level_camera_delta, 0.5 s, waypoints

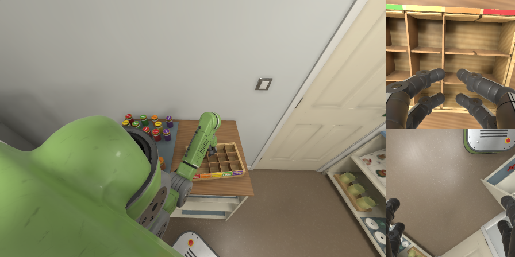R 506 605 -70, 0 100 0, -74 0 67, 126, tips 18 -74 147, 18 74 147, -18 74 147, -18 -74 147. L 76 683 447, 0 100 1, -99 0 -11, 13, tips 19 15 146, 18 -15 146, -18 -15 146, -18 15 146. Base. Head 42 47. Camera 1670, 0 73 68, 100 0 0

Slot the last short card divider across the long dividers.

R499500500500500500500 L315495514499434501501t500499500i500500501m500500500r500500500 B500500500 E499500
